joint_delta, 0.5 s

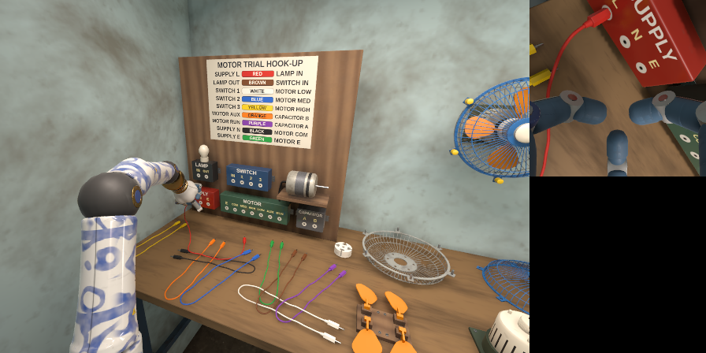R joints -37 23 -9 84 -18 34 102, 644 274 123, 67 12 -73, 41 -89 22, 22, tips 0 -19 133, 16 10 133, -17 9 132. Torso joints 327. Base. Camera -65 -306 547, 88 35 -33, 37 -93 2

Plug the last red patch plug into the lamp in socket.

R724391602629697492107501t500500500i500500500m500500500
